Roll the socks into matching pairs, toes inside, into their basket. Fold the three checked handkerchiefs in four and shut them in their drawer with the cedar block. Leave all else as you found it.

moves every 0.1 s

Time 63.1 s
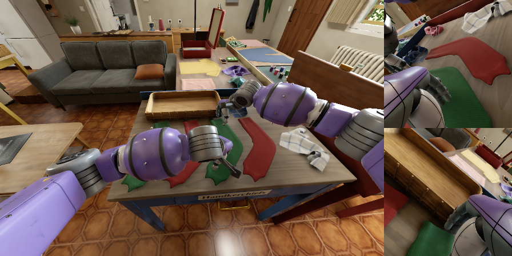C545 R538606371500600500477500597051t515514624i521580625m504580625r488581622e592549290 L526606311500600500440500420051t515486624i521420625m504419625r488419622e437572283 E495545

hold
R500501500 L500501500
R499506500 L500506500
R499511500 L500511500
R499514500 L500514500
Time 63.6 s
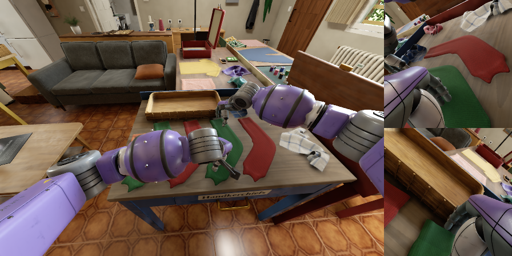C545 R537609371500600500477500597051t515514624i521580625m504580625r488581622e591550290 L526609311500600500440500420051t515486624i521420625m504419625r488419622e437574282 E495545

R500514500 L500514500
R500511500 L500511500
R500507500m500501500 L500507500
R500504500 L500504500
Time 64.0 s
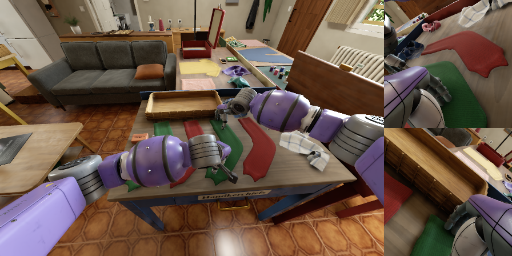C545 R537613371500600500477500597051t515514624i521580625m504580625r488581622e591552290 L526613311500600500440500420051t515486624i521420625m504419625r488419622e437576281 E495545

R500504500 L500504500
R500503500m500501500
R500502500
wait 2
Rt500505500i500495500m500495500r500495500 Lt500495500i500505500m500505500r500505500
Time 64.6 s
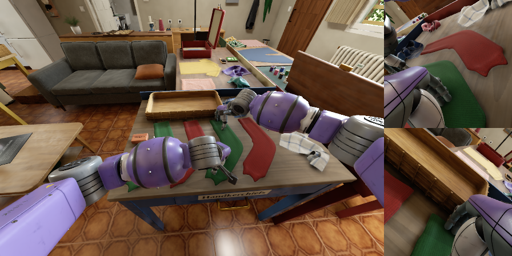C545 R537614371500600500477500597051t515514624i521580625m504580625r488581622e590553290 L526614311500600500440500420051t515486624i521420625m504419625r488419622e437576280 E495545

hold
Ri500495500r500495500 Li500505500r500505500
Rt500504500i500495500m500495500r500495500 Lt500496500i500505500m500505500r500505500
Rt500504500i500495500m500495500r500495500 Lt500496500i500505500m500505500r500505500
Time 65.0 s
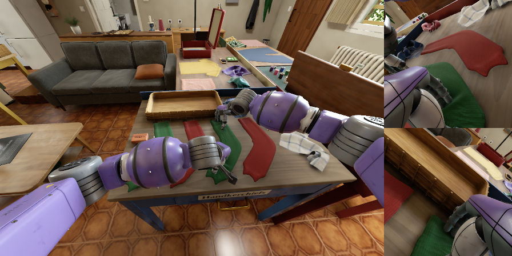C545 R537614371500600500477500597043t515517624i521575625m504575625r488575622e590553290 L526614311500600500440500420042t515482624i521425625m504424625r488425622e437576280 E495545

Rt500504500i500495500r500495500 Li500505500r500505500
Rt500505500i500495500m500495500r500495500 Lt500496500i500505500m500505500r500505500
Rt500505500i500495500m500495500r500495500 Li500505500m500505500r500505500
Rt500506500i500495500r500495500 L500501500t499496500i500506500r500505500
